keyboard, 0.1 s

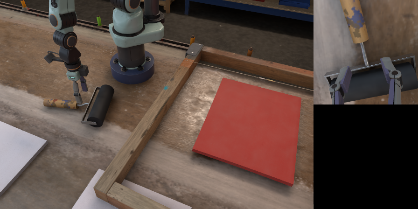R -251 573 610, 0 100 0, 12 0 99, 44. Camera 1424, -1 72 70, 100 2 0

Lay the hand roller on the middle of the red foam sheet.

> a1 f12
